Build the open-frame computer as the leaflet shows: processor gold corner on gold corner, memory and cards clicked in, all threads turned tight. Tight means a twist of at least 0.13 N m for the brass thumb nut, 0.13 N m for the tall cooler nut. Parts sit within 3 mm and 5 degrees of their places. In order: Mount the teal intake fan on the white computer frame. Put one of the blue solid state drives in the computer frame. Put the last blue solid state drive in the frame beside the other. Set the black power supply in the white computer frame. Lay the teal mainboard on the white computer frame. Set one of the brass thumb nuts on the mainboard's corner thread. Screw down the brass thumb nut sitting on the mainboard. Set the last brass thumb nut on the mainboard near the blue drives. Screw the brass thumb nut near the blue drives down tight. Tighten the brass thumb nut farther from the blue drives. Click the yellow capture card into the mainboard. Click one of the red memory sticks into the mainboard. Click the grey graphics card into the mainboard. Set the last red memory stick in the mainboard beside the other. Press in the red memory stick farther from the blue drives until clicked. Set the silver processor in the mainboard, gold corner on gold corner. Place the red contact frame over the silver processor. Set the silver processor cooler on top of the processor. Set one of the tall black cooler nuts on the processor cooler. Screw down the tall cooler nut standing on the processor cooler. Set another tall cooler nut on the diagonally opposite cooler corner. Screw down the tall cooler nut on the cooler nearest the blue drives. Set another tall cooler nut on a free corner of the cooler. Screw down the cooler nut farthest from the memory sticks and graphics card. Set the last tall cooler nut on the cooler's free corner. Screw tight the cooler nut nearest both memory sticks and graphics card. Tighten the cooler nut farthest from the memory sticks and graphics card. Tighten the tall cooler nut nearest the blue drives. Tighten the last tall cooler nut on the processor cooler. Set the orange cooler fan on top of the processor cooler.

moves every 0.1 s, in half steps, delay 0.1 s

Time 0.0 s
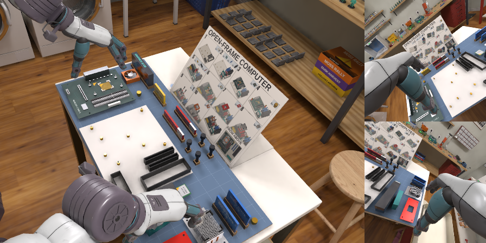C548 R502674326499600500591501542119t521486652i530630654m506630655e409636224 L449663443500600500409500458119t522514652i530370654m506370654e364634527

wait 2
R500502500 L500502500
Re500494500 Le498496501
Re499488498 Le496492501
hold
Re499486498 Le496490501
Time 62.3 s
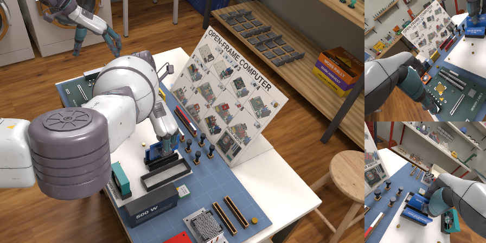C548 R502702405504600497549495413001t520546653i529567654m506568654e465607327 L436687492500600500401500489119t522514652i530370654m506370654e307615540

hold
hold
R502500499497500503500
R504500499493500510500
R506502498491500511500
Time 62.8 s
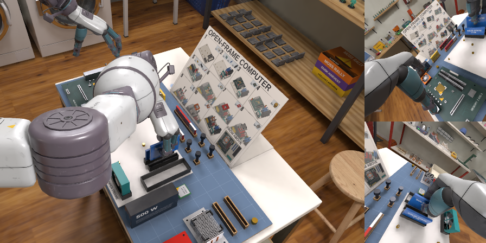C548 R502703404501600494549494413001t520546653i529567654m506568654e465607328 L436687492500600501401500489119t522514652i530370654m506370654e307615540

R503506497494500508500
R503508497497500503500
R504508499
R502508501
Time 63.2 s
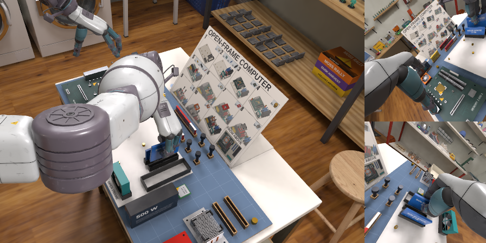C548 R503704404497600491549493413001t520546653i529567654m506568654e465608330 L436687492500600500401500489119t522514652i530370654m506370654e307615540

R503506503501500498500
R501506502503500495500
R496506499506500492500
R493508496506500492500
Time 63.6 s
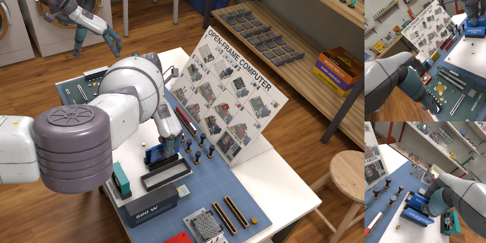C548 R503705404501600493549494413001t520546653i529567654m506568654e465609330 L436687493500600500401500489119t522514652i530370654m506370654e307615540

R494510495503500495500
R497512497501500498500
R498512501
R500512500
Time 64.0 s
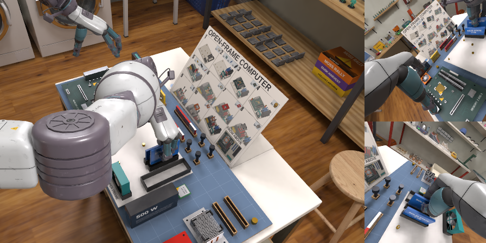C548 R502708404503600495549494413001t520546653i529567654m506568654e465610328 L436687492500600500401500489119t522514652i530370654m506370654e307615540

R500512500
R498512499
R498510499t505522492
R500508500
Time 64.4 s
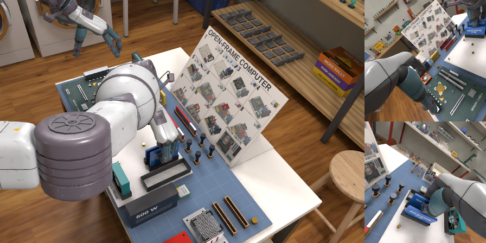C548 R502710404503600495549494413001t520546653i529567654m506568654e465611329 L436687492500600500401500489119t522514652i530370654m506370654e307615540

hold
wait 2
R502502499
hold
hold
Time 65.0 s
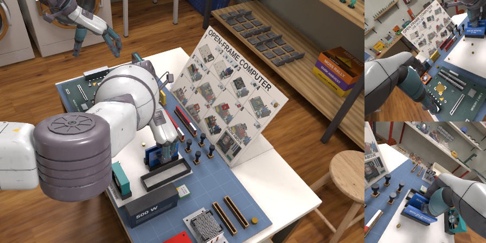C548 R502710403503600495549494413001t520546653i529567654m506568654e465612328 L436687492500600500401500489119t522514652i530370654m506370654e307615540

hold
Rt503515495i500490496m500495497
Rt501503499i500498499m500499499
R504502499t500499500i500501500m500501500
hold
Ri500501500m500501500
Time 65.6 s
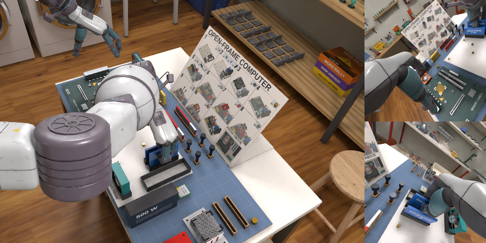C548 R502710403503600495549494413004t520544653i529568655m506569654e465612328 L436687492500600500401500489119t522514652i530370654m506370654e307615540

Rt501500500m500501500
Rt501497500i500503500m500504500
Rt501494500i500507500m500506500
Rt501493500i500508500m500505500
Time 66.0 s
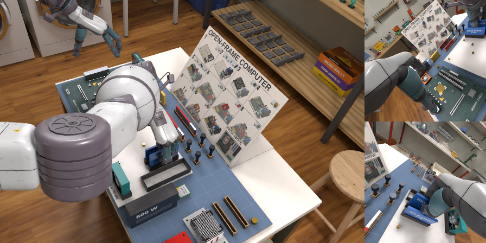C548 R502710403503600495549494413007t520544653i529571655m506572655e465612328 L436687492500600500401500489119t522514652i530370654m506370654e307615540

Rt502493501i501504500m500502500
Rt502493501
R501502502t502493501
R500502500t502493501
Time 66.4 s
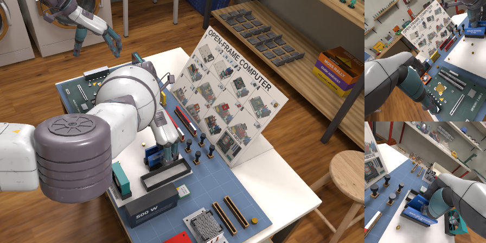C548 R502710403503600495549494413014t521542652i530576655m506576655e465612328 L436687492500600501401500489119t522514652i530370654m506370654e307615540

hold
Rt502493502
hold
R499502504
hold
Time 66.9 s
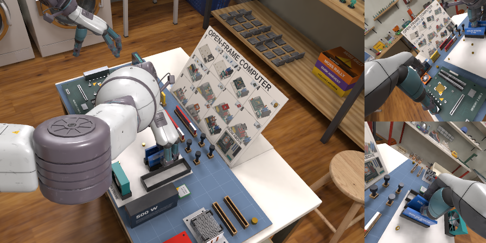C548 R503710402503600495549494413016t521539653i530576655m506575655e465612327 L436687492500600501401500489119t522514652i530370654m506370654e307615540

hold
R497496503504500499500
R494490502510498497500
R491482498515496496500
R488480495519494494500t499494501
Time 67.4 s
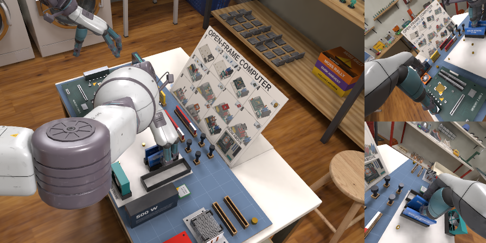C548 R502709403504600500550498413017t523538653i530576655m506575655e466611325 L436687492500600500401500489119t522514652i530370654m506370654e307615540

R490482493519496494500t499496501
R492486494514496498500t498497501
R497492497508498500500t499501500
Rt499505499
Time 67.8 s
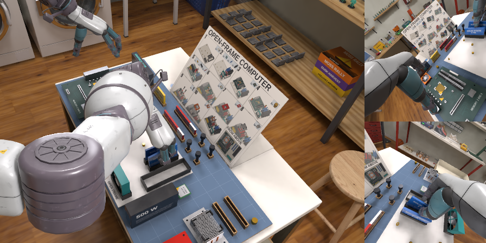C548 R500705402507599512553506415021t522534654i530576655m506575655e465609315 L435687492500600500401500489119t522514652i530370654m506370654e307615540

Rt500506499
hold
hold
hold
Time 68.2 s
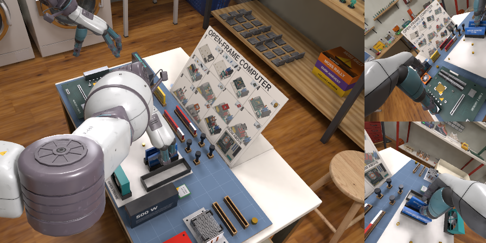C548 R500705402507599512553507415016t522539654i530576655m506575655e465609314 L436687492500600500401500489119t522514652i530370654m506370654e307615540

R500502500
R501504502500502500500
hold
hold
hold
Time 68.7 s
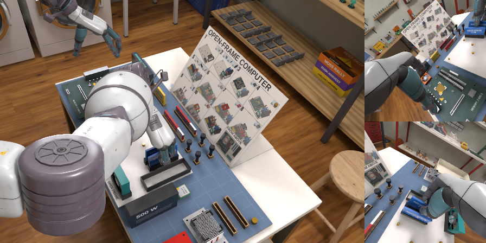C548 R500706402507599512552507415015t522540654i530576655m506575655e465609314 L436687492500600500401500489119t522514652i530370654m506370654e307615540

Rt499502500i500498500m500498500
Rt499506500i500495500m500495500
Ri500495500m500495500
Rt500506500i500494500m500495500
Rt500506500i500494500m500495500
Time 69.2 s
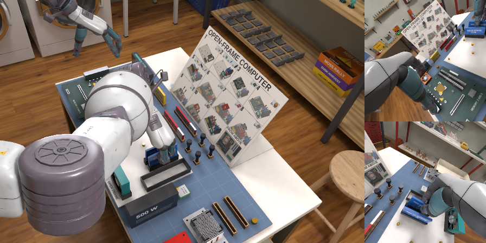C548 R500706402507599512552507415005t521545654i530571655m506571655e465609314 L436687492500600500401500489119t522514652i530370654m506370654e307615540

Rt500501500i500496500m500499500
Rt501510496i499495497m500497498
Rt502519493i499490495m500495497
Rt503526490i499486494m500493496
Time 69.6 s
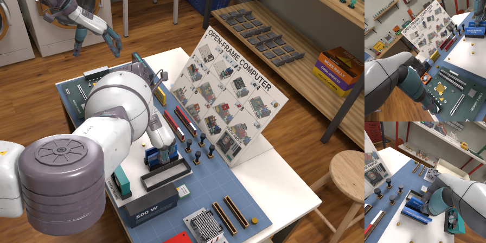C548 R500706402507599512552507415002t521547653i530569654m506569655e465609314 L436687492500600500401500489119t522514652i530370654m506370654e307615540

R500500500t503523491
Rt503523491i500485494m501492496
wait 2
R501498502498500501500
R504494505493500504500
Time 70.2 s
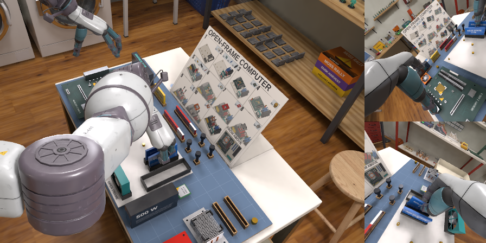C548 R500706402507599512552507415001t521547653i530569654m506569654e465609314 L436687492500600500401500489119t522514652i530370654m506370654e307615540

R504494507487500506500
R505498509487500506500
R503502512488500508500
R505506509490500507500
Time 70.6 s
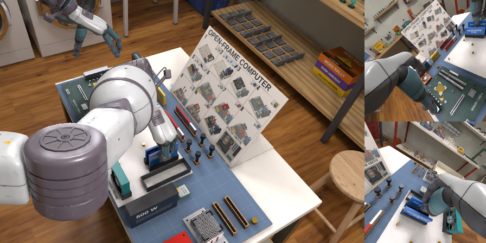C548 R501705403502600503552501414001t521547653i530569654m506569654e465609321 L436687493500600501401500489119t522514652i530370654m506370654e307615540

R504508507492500507500
R502512501
R502512501
R500512500
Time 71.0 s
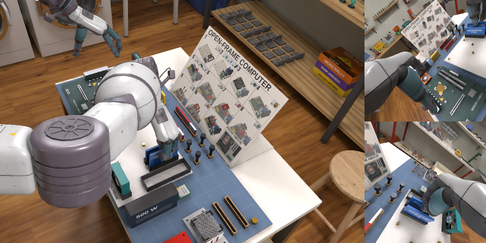C548 R502708404499600499551499414001t522547653i530569654m506569654e466610325 L436687492500600501401500489119t522514652i530370654m506370654e307615540

R500510500
R500510500
R502508499
hold
